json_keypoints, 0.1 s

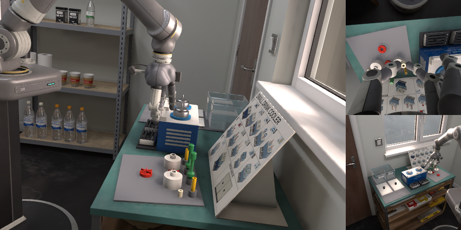R 626 111 177, -1 5 -100, -29 96 5, 9, tips 0 -17 176, 30 100 173, 0 15 178, -30 104 172. Base. Camera 1107 -781 507, -41 86 -31, 88 46 11
{"arm": {"points": [626.6, 104.9, 297.1, 629.8, 97.1, 176.6, 621.4, 124.9, 178.0], "thumb": [0.0, -17.1, 176.0], "index": [30.3, 100.0, 173.4], "middle": [0.0, 15.3, 178.3], "ring": [-30.3, 103.9, 172.5]}, "base": [0.0, 0.0, 0.000]}

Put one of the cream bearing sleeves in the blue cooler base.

{"arm": {"points": [629.5, 161.1, 323.8, 630.8, 158.4, 203.5, 624.2, 177.2, 204.6], "thumb": [0.0, -11.5, 174.2], "index": [30.3, 100.3, 173.4], "middle": [0.0, 6.4, 175.3], "ring": [-30.3, 103.6, 172.7]}}
